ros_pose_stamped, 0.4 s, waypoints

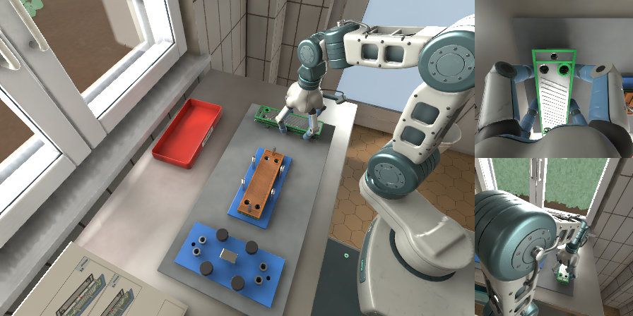R 471 -221 955, 0 0 -100, 66 75 0, 83, tips 0 -51 157, 52 0 157, 0 52 157, -51 0 157. Base. Camera 380 379 1570, 27 -52 -81, -89 -45 -2
pose: {position: {x: 0.4706, y: -0.2211, z: 0.9549}, orientation: {x: -0.354, y: -0.935, z: 0.000, w: 0.001}}
gripper: {position: 0.0832}
thumb: {thumb_x: 0.0000, thumb_y: -0.0507, thumb_z: 0.1570}
index: {index_x: 0.0518, index_y: 0.0000, index_z: 0.1572}
middle: {middle_x: 0.0000, middle_y: 0.0515, middle_z: 0.1574}
ring: {ring_x: -0.0511, ring_y: 0.0000, ring_z: 0.1572}
base: {forward: 0.0000, left: 0.0000, turn_left: 0.000}

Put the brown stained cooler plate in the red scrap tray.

pose: {position: {x: 0.4710, y: -0.2214, z: 0.9510}, orientation: {x: -0.354, y: -0.935, z: 0.000, w: -0.002}}
gripper: {position: 0.0854}
thumb: {thumb_x: 0.0000, thumb_y: -0.0529, thumb_z: 0.1570}
index: {index_x: 0.0541, index_y: 0.0000, index_z: 0.1572}
middle: {middle_x: 0.0000, middle_y: 0.0538, middle_z: 0.1574}
ring: {ring_x: -0.0533, ring_y: 0.0000, ring_z: 0.1572}
base: {forward: 0.0001, left: 0.0000, turn_left: 0.000}
